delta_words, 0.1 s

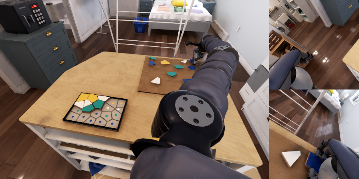R 414 485 773, 0 100 0, 29 0 96, 22, tips 17 21 107, 17 72 108, 6 45 62, -10 42 56, -22 41 51. L -486 264 196, -1 100 0, 88 1 -48, 96, tips 15 12 123, 21 -106 124, 4 -106 125, -13 -107 122, -28 -104 102. Base. Head -61 44. Camera 496, 0 70 72, 100 0 0

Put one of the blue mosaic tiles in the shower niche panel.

R left 4 up 16 near 3 ccw 1 close 15t500508498i501492498m500500500r500501499l501499500 L right 0 B500500500 E500500
